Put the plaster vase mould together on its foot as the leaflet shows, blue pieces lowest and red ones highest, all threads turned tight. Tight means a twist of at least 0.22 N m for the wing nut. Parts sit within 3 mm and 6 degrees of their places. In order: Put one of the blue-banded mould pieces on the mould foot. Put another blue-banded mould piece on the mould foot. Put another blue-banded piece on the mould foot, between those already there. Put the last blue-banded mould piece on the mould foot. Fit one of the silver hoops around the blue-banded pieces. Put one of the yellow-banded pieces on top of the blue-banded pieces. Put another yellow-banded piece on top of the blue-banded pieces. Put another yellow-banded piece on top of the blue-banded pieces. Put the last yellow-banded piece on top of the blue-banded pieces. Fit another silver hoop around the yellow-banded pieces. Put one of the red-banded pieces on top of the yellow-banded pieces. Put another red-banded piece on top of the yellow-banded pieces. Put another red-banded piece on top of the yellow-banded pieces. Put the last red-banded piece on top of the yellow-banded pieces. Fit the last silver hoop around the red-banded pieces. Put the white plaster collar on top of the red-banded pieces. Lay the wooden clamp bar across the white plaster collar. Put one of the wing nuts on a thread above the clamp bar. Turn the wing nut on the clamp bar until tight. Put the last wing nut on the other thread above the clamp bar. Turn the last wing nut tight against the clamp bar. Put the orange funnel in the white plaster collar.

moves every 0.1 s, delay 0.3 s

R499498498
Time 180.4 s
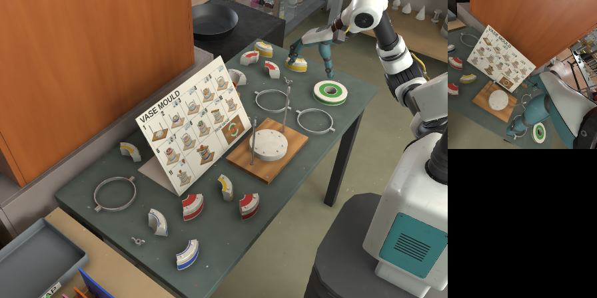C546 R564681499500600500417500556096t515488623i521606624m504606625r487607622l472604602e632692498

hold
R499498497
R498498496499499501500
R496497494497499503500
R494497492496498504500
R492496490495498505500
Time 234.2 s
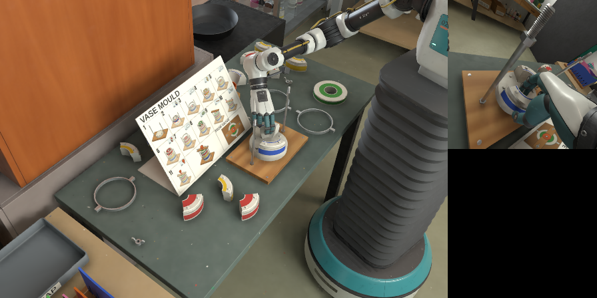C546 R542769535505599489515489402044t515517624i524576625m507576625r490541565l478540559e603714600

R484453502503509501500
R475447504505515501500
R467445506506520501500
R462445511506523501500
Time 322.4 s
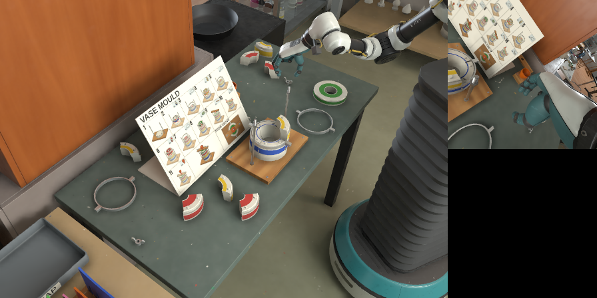C546 R561737569502600504402501522046t514516624i523576625m507577625r490540566l478539559e650725590

hold
R500499499
R500499499
R500499499
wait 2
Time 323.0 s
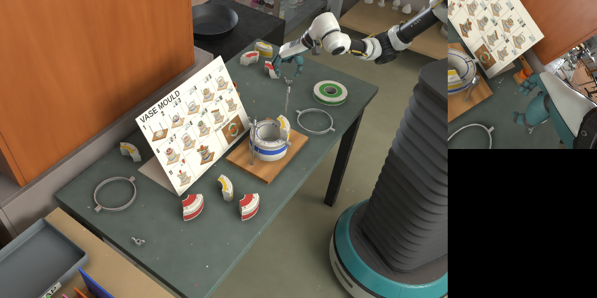C546 R561738569502600504402501522046t514516624i523576625m507577625r490540566l478539559e650725590

B503498500
B511494499
B522487498
B533482497
B539478497
B540477497
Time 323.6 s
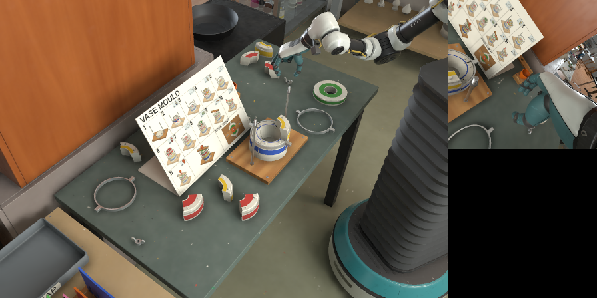C546 R559737569501600504402501522046t514516624i523576625m507577625r490540566l478539559e645725590

B535479497
B527485497
B516491498
hold
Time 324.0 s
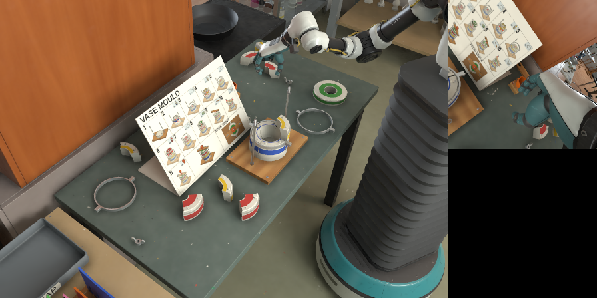C546 R539738573503600504403502523046t514516624i523576625m507577625r490540566l478539559e628725593

hold
hold
hold
hold
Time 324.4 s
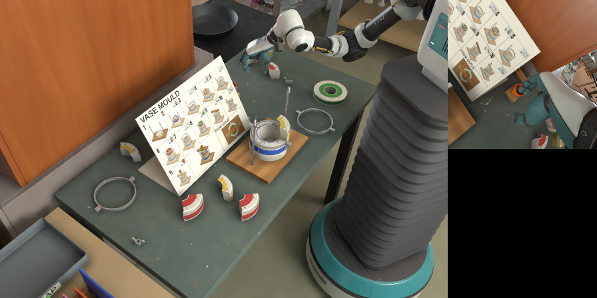C546 R534738574502600504403501523046t514516624i523576625m507577625r490540566l478539559e624725594

hold
hold
hold
hold
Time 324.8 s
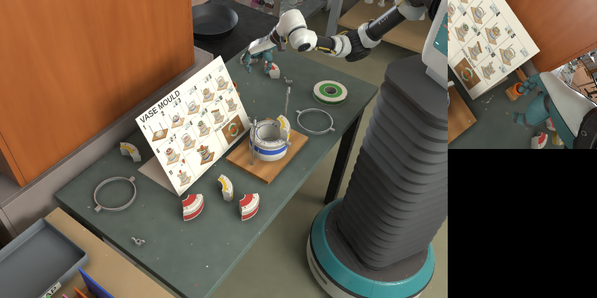C546 R534737574502600504403501523046t514516624i523576625m507577625r490540566l478539559e624725593

hold
hold
R501503507499505499500
R502508518498511498500
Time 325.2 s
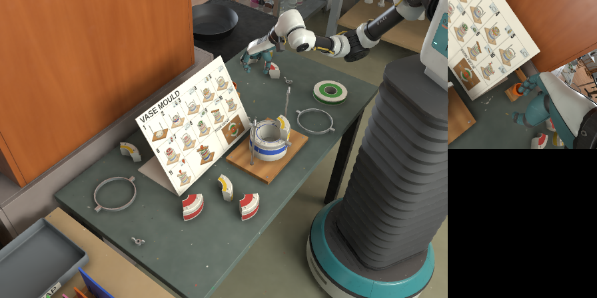C546 R534738574502600504403501523046t514516624i523576625m507577625r490540566l478539559e624725593

R503517533497519497500
R505524545495525496500
R506529554494530495500
R508529558495532496500
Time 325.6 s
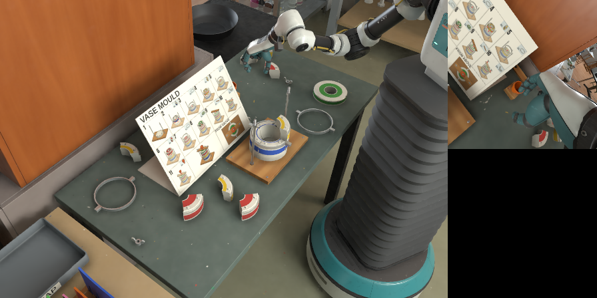C546 R534739577504600502405503530046t515516624i523576625m507577625r490540566l478539559e624724596

R509529560496533498500
R511527561498533500500
R513522563499532502500
R515517564500532503500
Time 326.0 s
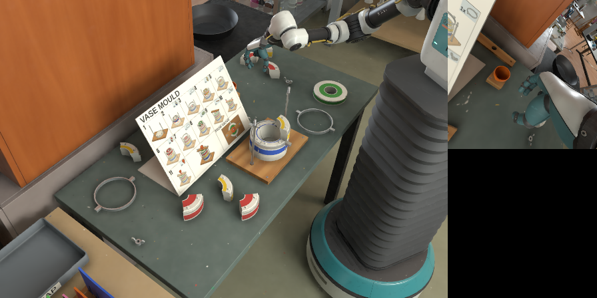C546 R536751597509599492423512563046t515516624i523576625m507577625r490540566l478539559e627715611

R517512566502532505500
R517509566503531507500
R518506566504530508500
R519504566505530509500
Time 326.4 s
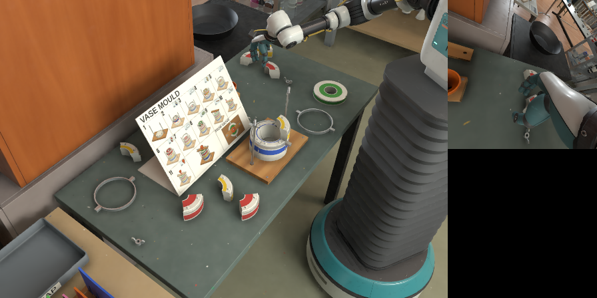C546 R542761626501599487463513592046t515516624i523576625m507577625r490540566l478539559e631701626

R518503563506528509500
R517503560506527509500
R515503549505522508500
R511502535505516505500
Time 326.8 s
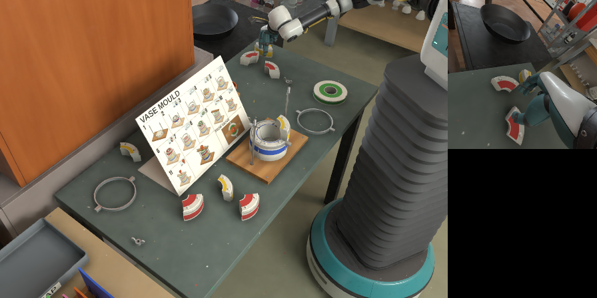C546 R548765653486599495503505600046t515516624i523576625m507577625r490540566l478539559e633690633

R507500518503509502500
R503499505
hold
hold
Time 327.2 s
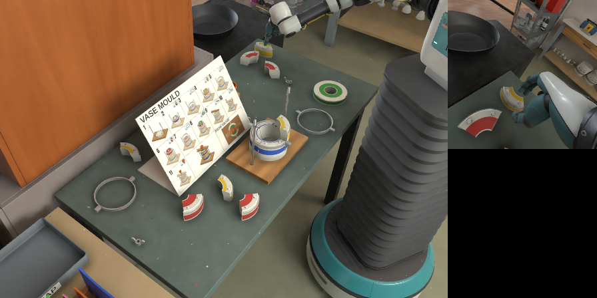C546 R553766672477597507530501595046t515516624i523576625m507577625r490540566l478539559e633692632

hold
hold
R501497499
R501496498
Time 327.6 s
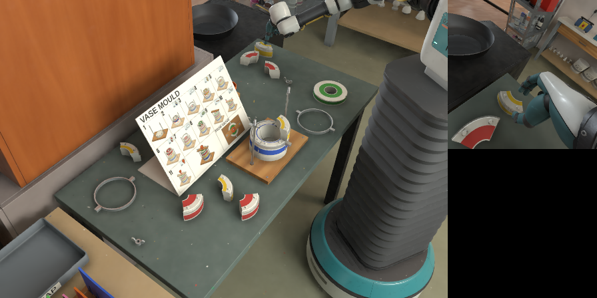C546 R553767673477597507531500595046t515516624i523576625m507577625r490540566l478539559e633693632

hold
hold
hold
R501510500501501501500
R500523500
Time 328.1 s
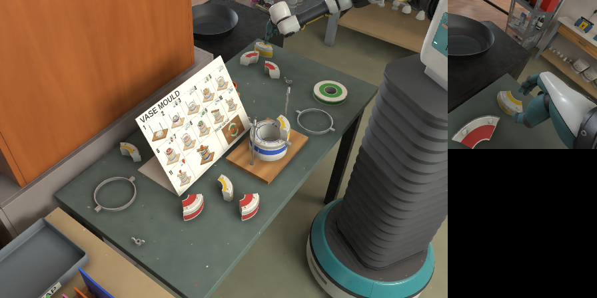C546 R553766673477597507531500595046t515516624i523576625m507577625r490540566l478539559e633692632

R501532498
R500528498
R501522498
R501516498
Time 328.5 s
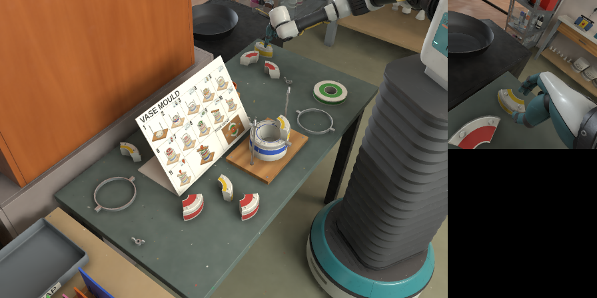C546 R553772673477597508532500595046t515516624i523576625m507577625r490540566l478539559e632698629

R501508499
R501502499
hold
Rt500506500i500495500m500494500
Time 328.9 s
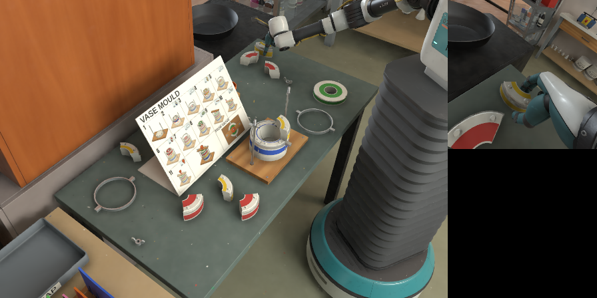C546 R553782673477597508532500595046t515516624i523576625m507577625r490540566l478539559e630709620

Rt500512500i500489500m500488500
Ri500489500m500488500
Rt500510500i500489500m500489499
Rt501499500i500501500m500499499
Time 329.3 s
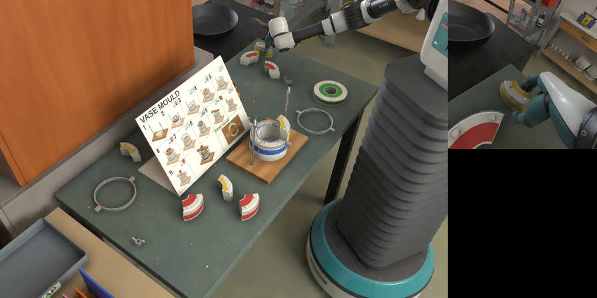C546 R553782673477597508532500595036t515521624i524572625m507572626r490540566l478539559e630709619

Rt501507498i499498499m499497498r500501499
Rt502516496i499495498m499494497r500500497l501500497
Rt502520495i499491498m499492497
Rm500491497r500500497
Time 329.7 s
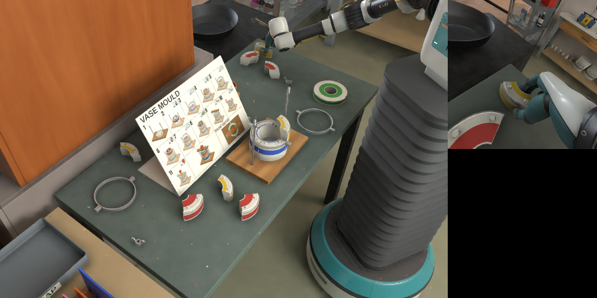C546 R553782673477597508532500595029t515524624i524568625m507567625r490540566l478539559e630709619

Rt501519494i499489497m500489496r500500497l501501498
Rr500500497l501501498
Rr500500497l500500498
Rm499490497r500500497l500500498
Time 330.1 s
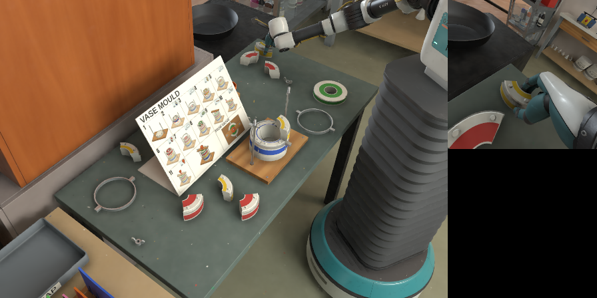C546 R553782673477597508532500595026t515526624i523567625m507566625r490540562l479540556e630709619

hold
R501492499r500501497l500501498
R501483499
R500470499501499500500
R500460499502499500500r499501499l500501499
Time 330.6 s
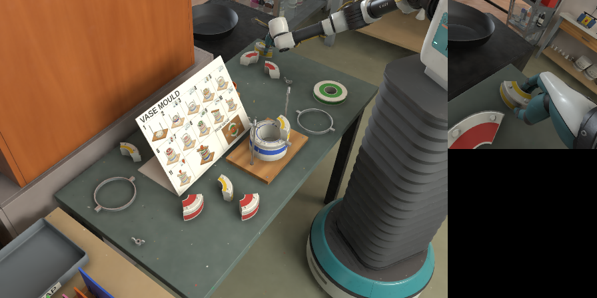C546 R553782673477597508532500595026t515526624i523567625m507566625r491540559l479540553e630708620

R498459495503498501500
R496467491504497501500
R491476483505495501500r500502499
R485480474504494500500
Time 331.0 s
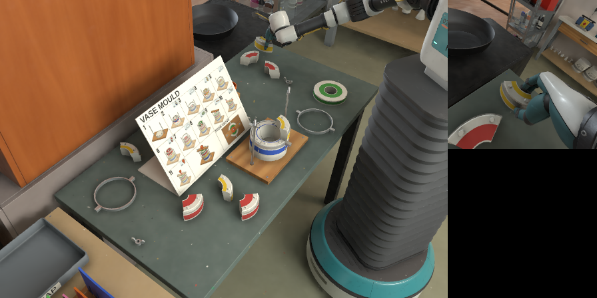C546 R553771673476597510531498595026t515526624i523567625m506566625r490541557l478541552e633697630

R481481463500495498500
R478481454496496496500
R482482452494499496500
R491485455494503497500
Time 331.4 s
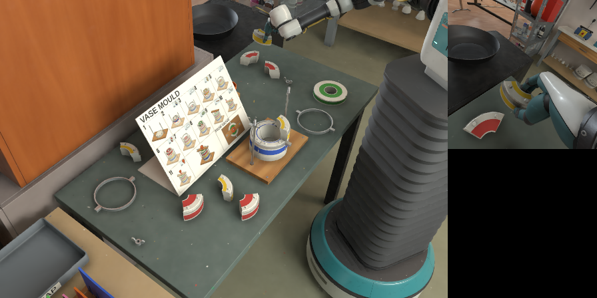C546 R548761665475596513524493597026t515526624i523567625m506566625r490543556l478542551e632695630

R499489457493505499500
R502491455492505502500
R501490457492503503500
R498489463493500503500
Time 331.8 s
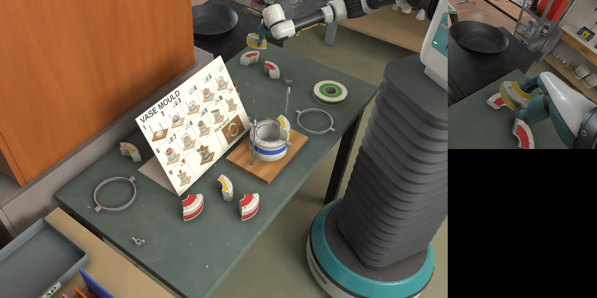C546 R542756647479598506525499597026t515526624i523567625m506566625r490543556l478542551e627702624

R497490474
R498495487498499501500
hold
hold
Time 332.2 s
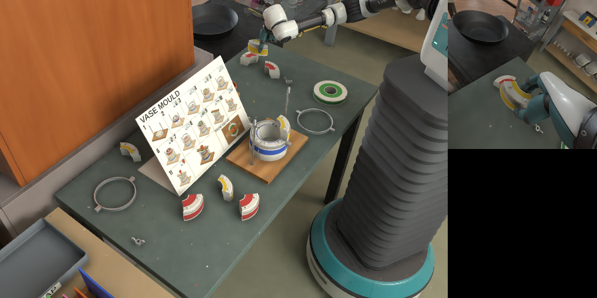C546 R542752631476597497527510596026t515526624i523567625m506566625r490543556l478542551e627704622

hold
hold
hold
B496501505
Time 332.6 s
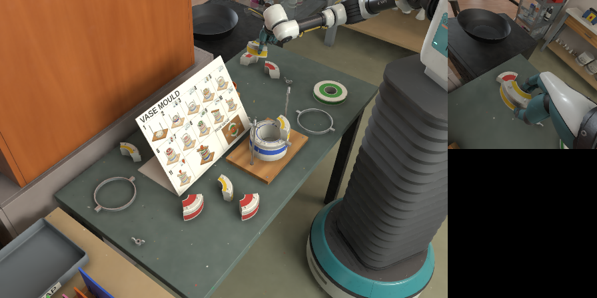C546 R542752629475597496527511596026t515526624i523567625m506566625r490543556l478542551e627704622

B485502518
B469504536
B455506552
B446507562
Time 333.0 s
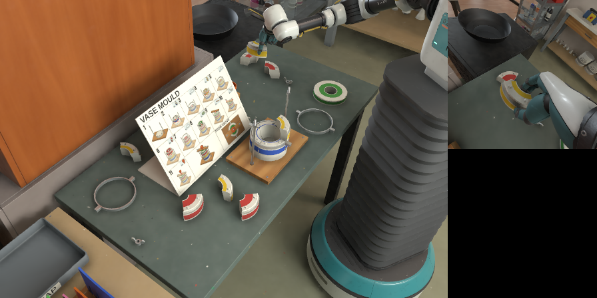C546 R541752627476597495525511596026t515526624i523567625m506566625r490543556l478542551e627704622

B445507564
B451507557
B462505544
B478503527
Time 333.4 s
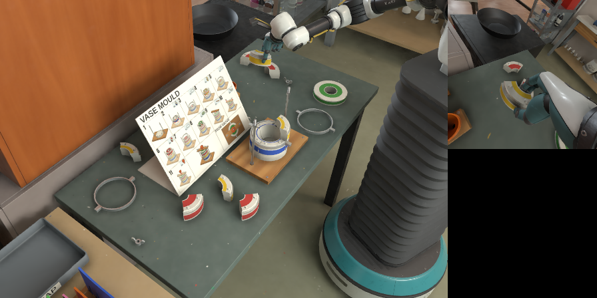C546 R547751610476597491509511599026t515526624i523567625m506566625r490543556l478542551e631703619

hold
hold
hold
hold
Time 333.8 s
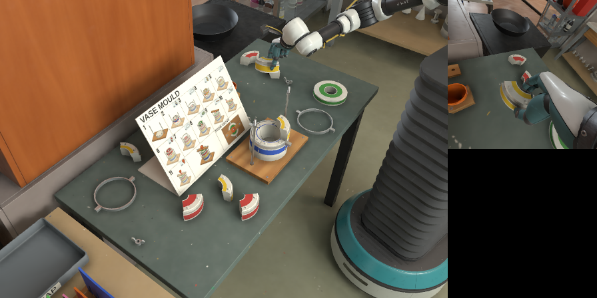C546 R550752601477597489500511599026t515526624i523567625m506566625r490543556l478542551e633706615

hold
hold
hold
hold
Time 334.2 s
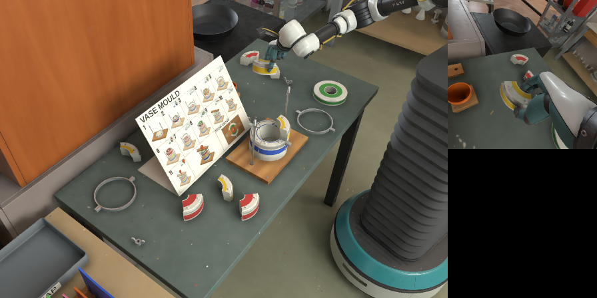C546 R548752600478597489500511599026t515526624i523567625m506566625r490543556l478542551e632704616

hold
R496494492500497500500
R492488484501493501500
R485480471501486502500
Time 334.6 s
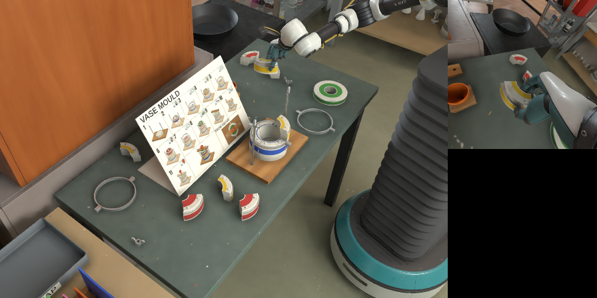C546 R549752601477597489500511599026t515526624i523567625m506566625r490543556l478542551e633704617

R479474461501481503500
R478473454501478503500
R483477452501479502500
R491485451501481501500
